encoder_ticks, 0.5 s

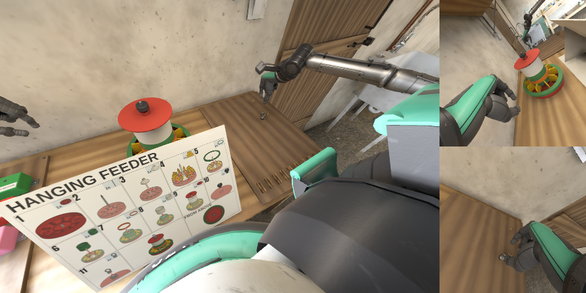R joints 103 96 -108 109 61 -54 45, 452 -493 145, 0 0 -100, 93 -37 0, 16, tips 15 25 124, 15 69 126, 7 44 74, -10 40 65, -21 39 58. L joints 79 54 -68 69 131 -75 -71, 556 230 239, 6 -33 -94, -17 93 -33, 6, tips 15 -32 125, 16 -62 126, 6 -44 74, -10 -40 66, -21 -39 60. Torso joints 320. Base. Head -31 50. Camera 88 -40 518, 50 -33 -80, -52 -85 3
3219,3136,821,3286,2741,1433,2564,16,15,25,124,15,69,126,7,44,74,-10,40,65,-21,39,58,2944,2660,1277,2838,3536,1200,1240,6,15,-32,125,16,-62,126,6,-44,74,-10,-40,66,-21,-39,60,320,0,0,2048,1690,2620

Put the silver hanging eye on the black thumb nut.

3144,3110,770,3178,2771,1604,2482,18,15,23,124,15,70,126,7,44,74,-10,41,66,-21,39,59,2944,2661,1277,2838,3536,1200,1240,6,15,-32,125,16,-62,126,6,-44,75,-10,-41,66,-21,-39,60,320,0,0,2048,1690,2620
